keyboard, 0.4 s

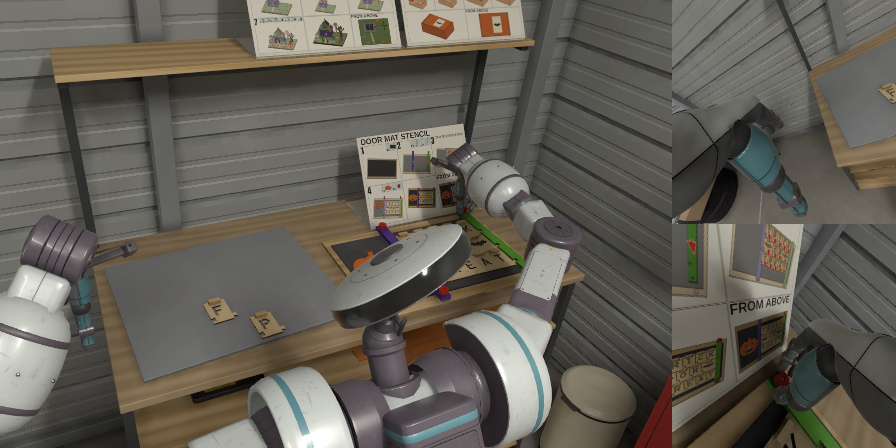R 490 971 1717, 1 100 0, 64 -1 77, 25, tips 19 35 153, 31 80 154, 6 81 154. L -430 718 796, -1 100 0, 66 0 -76, 119, tips 21 14 152, 30 -130 154, 6 -130 154. Base. Camera 1021, 3 53 85, 100 -6 0

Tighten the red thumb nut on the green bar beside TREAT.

R> r2 z6 thumb 0 1 0 index -1 1 0 middle 0 1 0
